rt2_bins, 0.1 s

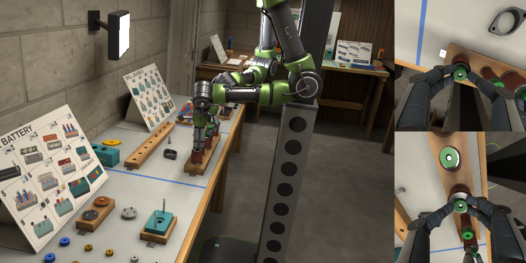R 242 11 105, -1 0 -100, -99 10 1, 22, tips 0 -20 144, 12 18 146, -12 19 146. L 240 171 105, -1 1 -100, 26 -97 -1, 22, tips 0 22 144, 12 -18 145, -12 -18 145. Base. Camera -20 1394 648, 20 -91 -36, -97 -24 8

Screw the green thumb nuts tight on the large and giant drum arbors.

0 128 128 128 128 128 156 205 128 127 128 128 128 128 128 129 128 128 128 128 128 129 157 205 128 128 129 128 127 128 128 127 128 128 128 128
